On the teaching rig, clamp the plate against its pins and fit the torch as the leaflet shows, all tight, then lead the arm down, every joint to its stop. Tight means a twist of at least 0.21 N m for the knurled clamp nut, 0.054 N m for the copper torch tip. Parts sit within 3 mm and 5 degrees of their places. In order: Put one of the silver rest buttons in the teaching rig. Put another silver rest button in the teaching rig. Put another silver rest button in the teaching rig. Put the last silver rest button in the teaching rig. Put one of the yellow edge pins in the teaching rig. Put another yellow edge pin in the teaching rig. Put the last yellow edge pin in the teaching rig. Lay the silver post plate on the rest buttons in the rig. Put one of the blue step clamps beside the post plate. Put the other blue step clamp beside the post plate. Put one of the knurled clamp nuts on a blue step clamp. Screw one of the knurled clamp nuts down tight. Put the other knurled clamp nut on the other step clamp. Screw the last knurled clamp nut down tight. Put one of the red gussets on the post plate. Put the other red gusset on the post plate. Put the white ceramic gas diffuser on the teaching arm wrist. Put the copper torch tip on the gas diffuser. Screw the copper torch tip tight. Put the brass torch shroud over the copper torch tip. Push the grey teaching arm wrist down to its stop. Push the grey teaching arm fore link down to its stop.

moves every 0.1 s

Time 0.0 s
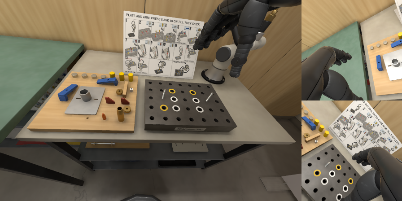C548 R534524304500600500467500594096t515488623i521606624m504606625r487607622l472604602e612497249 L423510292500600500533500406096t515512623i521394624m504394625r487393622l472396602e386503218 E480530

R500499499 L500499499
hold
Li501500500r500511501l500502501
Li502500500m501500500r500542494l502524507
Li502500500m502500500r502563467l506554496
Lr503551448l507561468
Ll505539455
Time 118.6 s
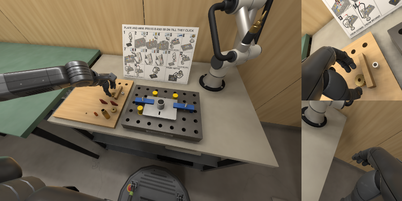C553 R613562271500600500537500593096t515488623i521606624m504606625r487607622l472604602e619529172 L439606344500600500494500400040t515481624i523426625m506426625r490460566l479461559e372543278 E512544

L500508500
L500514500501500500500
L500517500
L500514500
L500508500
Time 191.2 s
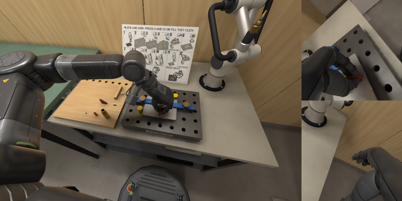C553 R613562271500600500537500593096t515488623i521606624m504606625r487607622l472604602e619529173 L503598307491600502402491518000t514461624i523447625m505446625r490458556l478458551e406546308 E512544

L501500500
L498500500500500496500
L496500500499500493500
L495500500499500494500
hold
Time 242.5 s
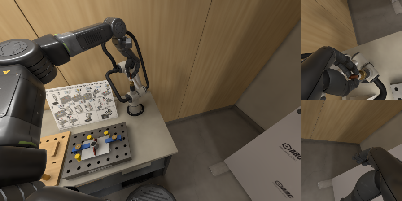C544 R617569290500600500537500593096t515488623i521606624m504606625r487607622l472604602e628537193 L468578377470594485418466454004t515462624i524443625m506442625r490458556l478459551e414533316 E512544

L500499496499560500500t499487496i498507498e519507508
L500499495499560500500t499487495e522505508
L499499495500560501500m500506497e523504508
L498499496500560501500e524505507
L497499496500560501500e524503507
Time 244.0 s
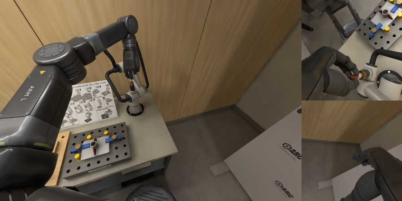C544 R617568290500600500537500593096t515488623i521606624m504606625r487607622l472604602e627537193 L468578377498594535493465594005t515463624i524444625m506442625r490457556l478458551e431536321 E512544

L498499499500491500500t500501500i500499500m500499500
L499499499501484500500t500501500i500499500m500498500
L499499499501470500500t500502500i500498499m500497500e493498499
L500499499500455500500t500503500i500497500m500496500
L501498500500445499500t500505500i500495500m500495500r500502504l501502502
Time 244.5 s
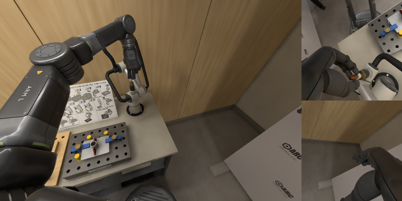C544 R617568290500600500537500593096t515488623i521606624m504606625r487607622l472604602e627537193 L468578377484594531456465583011t515466625i525441625m506439625r490457556l478458551e429536321 E512544

L501499501500441499500t500504500i499496500m500497500l500501503e480501496
L501499501500440499500t500502500m500499500r500502507l501502506
L500499501500440499500m500501500e476495493
L500499501501441499500l500500502
L499498501501441499500r500500502l500500502
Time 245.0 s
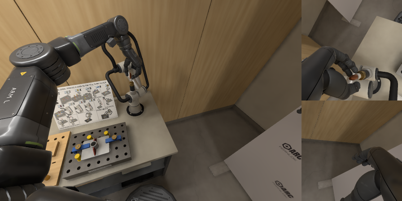C544 R617569290500600500537500593096t515488623i521606624m504606625r487607622l472604602e627537193 L468578377465594503406465504017t515469625i524437625m506437625r490459563l479461557e419535318 E512544

L498499502500440499500r500500502e480491490
L498499502500440498500
L498499502500440499500r500500502l501500501
L498499501500440499500e493485492
L497499501500440499500
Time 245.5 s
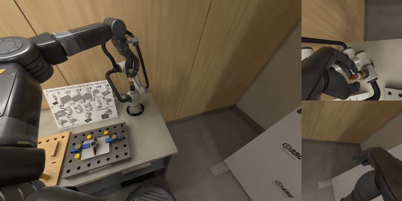C544 R617568290500600500537500593096t515488623i521606624m504606625r487607622l472604602e627537193 L468578377478594474441466427017t515469625i524437625m506437625r490459566l479461559e412530314 E512544

L497499500500440499500
L497499500500440500500e508485498
L497499500500440500500
L497499500500440500500
L497500499500440499500e518490502
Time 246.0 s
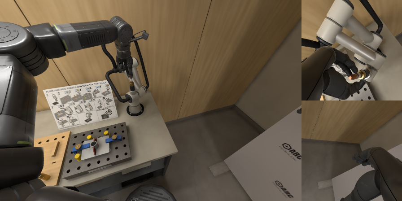C544 R617569290500600500537500593096t515488623i521606624m504606625r487607622l472604602e627537193 L468578377516594470543466416017t515469625i524437625m506437625r490459566l479461559e415524313 E512544

L497499499500440499500
L497498498500440500500
L497499497500440500500e523496505
L498500497500440500500
L498500497500440499500
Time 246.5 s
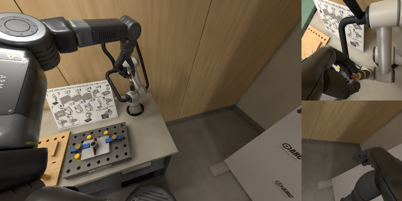C544 R617568290500600500537500593096t515488623i521606624m504606625r487607622l472604602e627537193 L468577377534594500594466495017t515469625i524437625m506437625r490459566l479461559e425521315 E512544

L499500497499441499500
L499499498499453499500e515504504
L499499499500475500500
L498499499
hold
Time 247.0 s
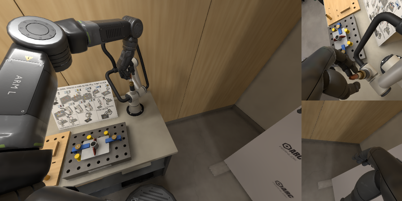C544 R617568290500600500537500593096t515488623i521606624m504606625r487607622l472604602e627537193 L468578377528594520578465552017t515469625i524437625m506437625r490459566l479461559e431522317 E512544

hold
L498500500499502500500t500496500i500503500m500502500
L499500500499504500500t500494500i500505500m500505500
L499500500499505500500t500494500
L499500500500506500500t500494500i500505500m500505500
